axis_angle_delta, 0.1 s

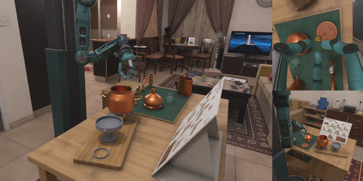R 356 43 178, 28 -25 -93, -70 61 -38, 23, tips 0 -22 151, 16 9 150, -16 9 150. Base. Camera 859 -862 453, -42 84 -33, 89 46 4

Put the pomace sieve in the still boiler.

position: 0.0 0.0 0.0; gripper: 3.2; thumb: 0.0 -0.2 0.1; index: 0.4 0.3 0.2; middle: -0.4 0.3 0.2
base: 0.0 0.0 0.0
